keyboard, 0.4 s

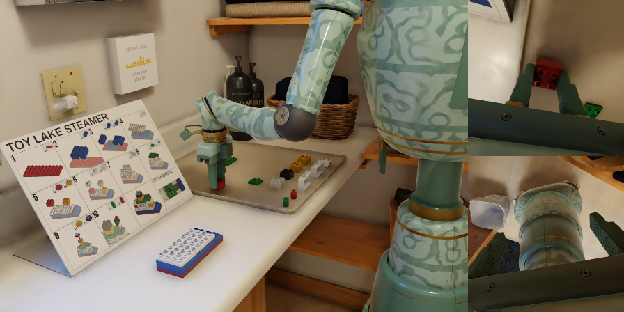R 475 508 1261, 0 100 0, 99 0 12, 110. L -68 486 1161, 0 100 1, 49 -1 87, 30. Base. Camera 522, -2 34 94, 100 5 0

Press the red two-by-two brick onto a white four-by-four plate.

L> a16 r18 s80 x10
